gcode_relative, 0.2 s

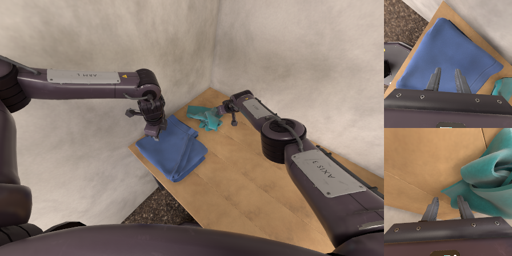R 774 -107 812, 52 22 -83, -37 93 1, 40. L 500 196 917, 11 9 -99, 99 -9 10, 30. Base. Head 6 52. Camera 133 8 1455, 61 6 -79, 10 -100 0

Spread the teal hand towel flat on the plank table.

T1 G91 G1 X1.3 Y2.7 Z-8.7 A-0.4 B-0.3 C0.2 S40.2
T2 G91 G1 X-0.1 Y0.3 Z0.0
